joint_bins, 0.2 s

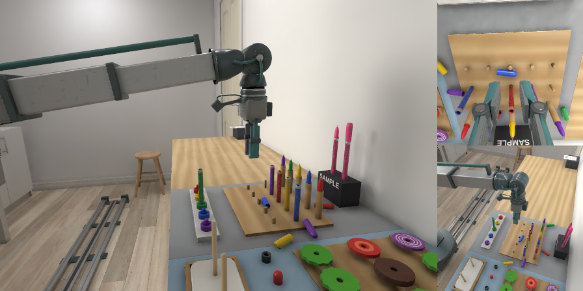R joints 0 98 187 195 0 -99 -1, 881 7 983, -1 0 -100, -2 100 0, 24. Torso joints 596. Base. Camera 701 -599 1141, 15 96 -22, 99 -15 -2

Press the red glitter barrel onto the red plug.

128 123 143 143 128 133 128 63 128 128 128 128
